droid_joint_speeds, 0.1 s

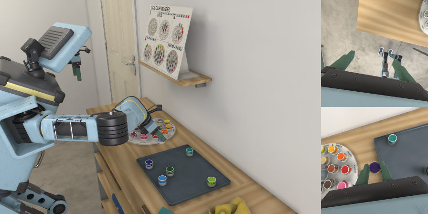R joints 131 50 -108 114 -124 66 76, 592 -239 81, 59 -3 -81, -4 -100 0, 31. L joints 155 74 -89 124 -61 112 -124, 348 346 264, 0 0 -100, 0 -100 0, 110. Torso joints 364. Base. Camera 100 -1290 717, 39 83 -39, 90 -44 -4

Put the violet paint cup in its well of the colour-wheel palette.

[-0.09, -0.47, 0.10, 0.18, -0.10, 0.32, 0.51, 1.00, -0.01, 0.00, -0.01, 0.00, -0.01, -0.01, 0.00, 0.00, 0.004, 0.000, 0.000, 0.00]
